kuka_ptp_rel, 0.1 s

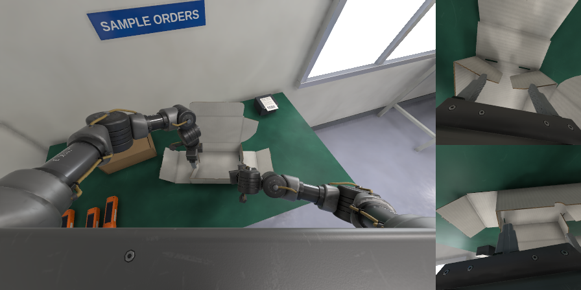R joints 27 26 -77 109 -7 -81 77, 431 -102 122, 53 1 -85, -12 99 -6, 0. L joints 62 10 -95 63 -68 -20 50, 521 114 95, 0 0 -100, 100 -1 0, 89. Torso joints 938. Base. Head 0 57. Camera 117 -1 840, 54 0 -84, 0 -100 0

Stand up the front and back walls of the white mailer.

R: PTP_REL {A1 -4.45, A2 -0.27, A3 10.43, A4 -0.24, A5 -7.61, A6 2.37, A7 -0.44}
L: PTP_REL {A1 -0.01, A2 -1.01, A3 -0.14, A4 -1.21, A5 0.02, A6 0.42, A7 -0.45}
L: GRIP(94.3)
SET_torso({t1 0.9})
